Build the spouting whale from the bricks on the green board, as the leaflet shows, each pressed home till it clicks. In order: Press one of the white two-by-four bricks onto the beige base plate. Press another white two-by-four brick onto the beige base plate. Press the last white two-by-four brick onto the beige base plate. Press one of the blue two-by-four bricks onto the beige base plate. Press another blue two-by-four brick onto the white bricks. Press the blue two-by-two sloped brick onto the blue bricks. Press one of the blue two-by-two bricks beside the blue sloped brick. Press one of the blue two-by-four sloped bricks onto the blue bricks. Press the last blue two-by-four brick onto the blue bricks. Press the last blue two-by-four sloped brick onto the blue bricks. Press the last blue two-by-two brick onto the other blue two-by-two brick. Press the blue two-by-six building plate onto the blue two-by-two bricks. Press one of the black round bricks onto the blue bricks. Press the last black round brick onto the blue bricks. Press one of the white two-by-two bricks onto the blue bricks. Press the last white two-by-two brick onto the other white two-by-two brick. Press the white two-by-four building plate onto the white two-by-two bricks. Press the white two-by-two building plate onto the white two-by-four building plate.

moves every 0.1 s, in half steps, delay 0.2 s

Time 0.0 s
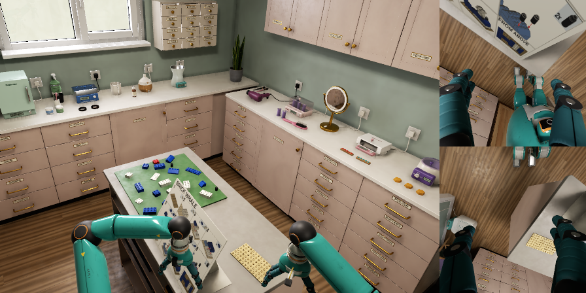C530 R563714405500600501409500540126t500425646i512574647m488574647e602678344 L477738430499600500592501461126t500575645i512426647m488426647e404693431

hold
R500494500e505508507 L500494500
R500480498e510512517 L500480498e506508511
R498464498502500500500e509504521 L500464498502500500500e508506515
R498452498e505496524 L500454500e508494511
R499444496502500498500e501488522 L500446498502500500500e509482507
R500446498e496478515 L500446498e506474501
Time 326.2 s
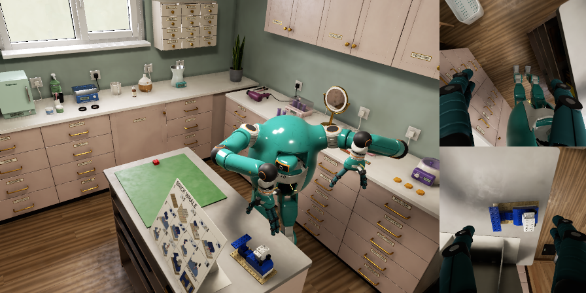C530 R553724490501600497565497424126t500425645i512574647m488574647e509686549 L657711538500600501400500493126t500575645i512426647m488426647e718680571

hold
hold
hold
hold
hold
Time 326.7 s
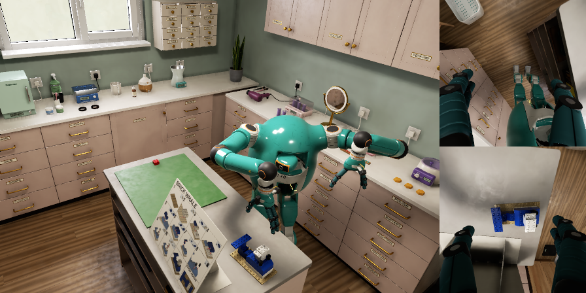C530 R553723490501600498565498424126t500425645i512574647m488574646e509686549 L657711538500600501400500493126t500575645i512426647m488426647e718680571

hold
hold
hold
hold
hold
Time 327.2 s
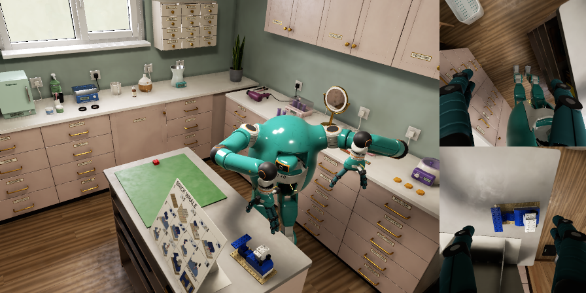C530 R553723490501600498565498424126t500425645i512574647m488574646e509686549 L657711538500600501400500493126t500575645i512426647m488426647e718680571

done
